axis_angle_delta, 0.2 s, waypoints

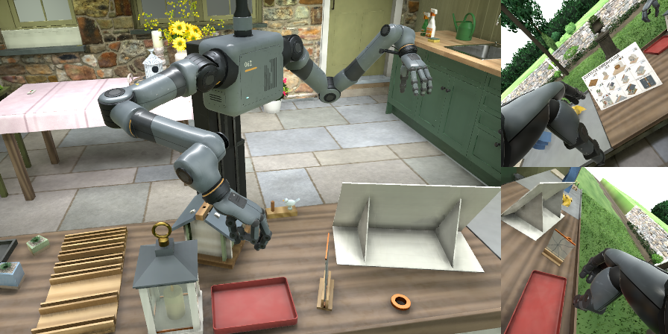R 498 -490 1069, 0 0 -100, 89 46 0, 35, tips 17 21 124, 26 72 125, 6 72 125, -13 40 66. L 505 401 1204, 17 -14 -98, -74 63 -22, 96, tips 17 13 122, 29 -106 123, 6 -107 125, -18 -107 121. Base. Camera 987 -1006 1640, -60 65 -47, 75 66 -3

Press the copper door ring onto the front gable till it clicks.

right position: -0.2 -0.1 0.1; rotation: -0.82 -0.28 -0.50 0.2; gripper: 3.5; thumb: 0.0 0.0 0.0; index: 0.0 0.0 0.0; middle: 0.0 0.0 0.0; ring: 0.0 0.0 0.0
left position: -0.2 -0.1 0.2; rotation: 0.29 -0.95 0.10 0.1; thumb: 0.0 0.0 0.0
base: 2.5 0.0 0.2
